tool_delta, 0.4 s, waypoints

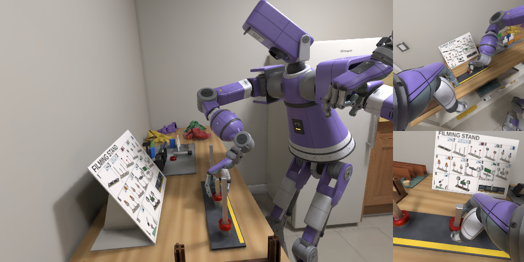R 50 428 704, -7 90 -44, -99 0 15, 22, tips 14 20 124, 15 71 125, 6 44 73, -10 40 66. L 381 120 569, 1 97 25, 100 0 -6, 29, tips 15 -16 124, 15 -78 125, 7 -43 74, -10 -40 66. Base. Camera 1283, -2 25 97, 100 6 0

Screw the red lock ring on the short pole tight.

R503499501460500583483t504517497i502485497m500500495r500500495 L500500500t499501500i500500500m500500500r500500499
